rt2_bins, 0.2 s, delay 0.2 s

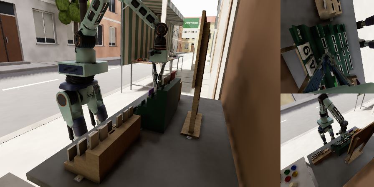R 550 -43 227, 0 -1 -100, -100 6 0, 6. Base. Camera 763 -888 422, -33 90 -29, 93 36 4

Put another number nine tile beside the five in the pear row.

0 127 128 128 128 128 128 210 128 128 128
